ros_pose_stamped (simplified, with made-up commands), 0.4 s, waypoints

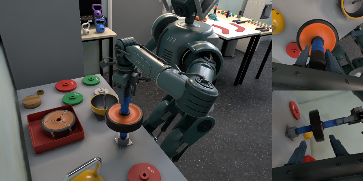R 297 86 930, 26 97 0, 0 0 100, 62. L 342 240 1026, 0 0 -100, -58 -81 0, 41. Base. Camera 441 909 1507, -17 -82 -55, -98 17 6
right_pose: {position: {x: 0.2969, y: 0.0856, z: 0.9302}, orientation: {x: 0.094, y: 0.701, z: 0.701, w: 0.091}}
right_gripper: {position: 0.0619}
left_pose: {position: {x: 0.3422, y: 0.2404, z: 1.0262}, orientation: {x: -0.952, y: 0.307, z: 0.002, w: 0.002}}
left_gripper: {position: 0.0409}
base: {forward: 0.0000, left: 0.0000, turn_left: 0.000}

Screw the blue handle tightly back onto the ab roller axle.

right_pose: {position: {x: 0.2970, y: 0.0855, z: 0.9302}, orientation: {x: 0.094, y: 0.700, z: 0.702, w: 0.091}}
left_pose: {position: {x: 0.3425, y: 0.2401, z: 1.0262}, orientation: {x: -0.960, y: 0.280, z: 0.003, w: 0.002}}
left_gripper: {position: 0.0475}
base: {forward: 0.0001, left: 0.0000, turn_left: 0.000}
